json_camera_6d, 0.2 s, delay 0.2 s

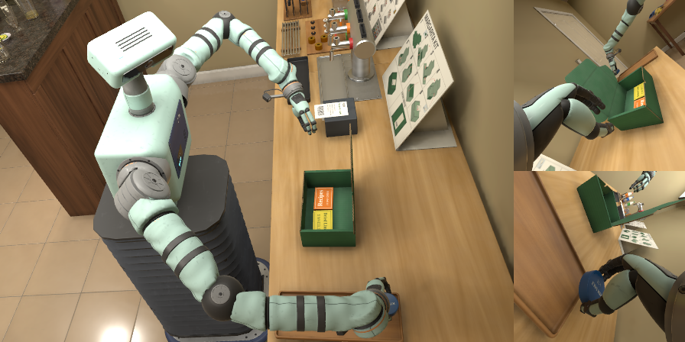R 307 316 1092, 55 57 61, 5 -76 65, 51, tips 12 6 104, 17 70 105, 3 68 105. L 158 -128 1420, 35 87 34, -29 -25 93, 28, tips 13 -20 104, 18 -60 105, 3 -60 105. Base. Camera 1116, -18 -68 -71
{"right": {"position": [0.307, 0.316, 1.092], "rotation": [-0.834, 0.329, 0.444, 0.050, -0.756, 0.653], "gripper": 0.051, "thumb": [0.012, 0.006, 0.104], "index": [0.017, 0.070, 0.105], "middle": [0.003, 0.068, 0.105]}, "left": {"position": [0.158, -0.128, 1.420], "rotation": [-0.892, 0.421, -0.164, -0.287, -0.248, 0.925], "gripper": 0.028, "thumb": [0.013, -0.020, 0.104], "index": [0.018, -0.060, 0.105], "middle": [0.003, -0.060, 0.105]}, "base": [0.000, 0.000, 0.000]}

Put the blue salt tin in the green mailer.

{"right": {"position": [0.242, 0.265, 1.121], "rotation": [-0.829, 0.284, 0.482, 0.109, -0.764, 0.636], "gripper": 0.036, "thumb": [0.013, 0.030, 0.101], "index": [0.017, 0.055, 0.103], "middle": [0.003, 0.060, 0.104]}, "left": {"position": [0.158, -0.128, 1.420], "rotation": [-0.892, 0.421, -0.164, -0.287, -0.248, 0.925], "gripper": 0.028, "thumb": [0.013, -0.019, 0.104], "index": [0.018, -0.060, 0.106], "middle": [0.003, -0.061, 0.105]}, "base": [0.000, 0.000, 0.000]}
